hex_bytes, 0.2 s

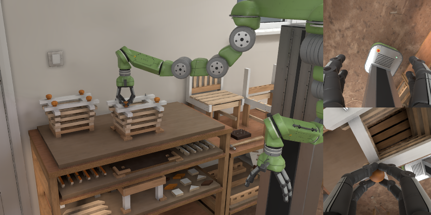R -186 541 1641, 0 100 -1, 99 0 12, 0, tips 20 -4 145, 18 8 145, -18 11 146, -18 -11 146. L 401 681 1047, 0 100 0, -77 0 64, 126, tips 18 74 147, 18 -74 147, -18 -74 147, -18 74 147. Base. Camera 770, 0 33 95, 100 -1 0

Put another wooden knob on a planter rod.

800807803802812D09FFF800800800800800800800800800800800800800800800800800800000800800800800800800800800800800800800800800800
